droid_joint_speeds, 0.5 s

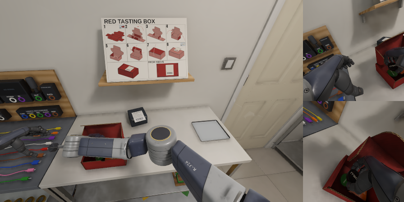R joints -33 77 -89 41 42 -74 84, 517 238 902, 2 0 -100, 100 -1 2, 42, tips 16 19 124, 21 75 125, 4 78 125, -13 70 121, -27 73 110. L joints 74 49 -38 84 72 -84 -17, 497 433 1017, 17 -36 -92, -98 6 -20, 80, tips 15 0 125, 21 -94 125, 4 -94 125, -13 -94 122, -27 -94 107. Torso joints 599. Base. Head -7 36. Camera 120 -8 1477, 81 -10 -58, -12 -99 0

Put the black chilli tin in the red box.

[-0.08, -0.14, 0.00, -0.20, -0.08, 0.18, 0.02, 0.71, 0.000, 0.000, 0.000, 0.000, 0.000, 0.000, 0.000, 0.000, 0.000, 0.000, 0.000, 0.000, 0.000, 0.000, 0.000, 0.00, 0.00, 0.00, 0.00, 0.00, 0.00, 0.00, 0.17, 0.000, 0.000, 0.000, 0.000, 0.000, 0.000, 0.000, 0.000, 0.000, 0.000, 0.000, 0.000, 0.000, 0.000, 0.000, 0.000, 0.000, 0.000, 0.000, 0.00, 0.00]
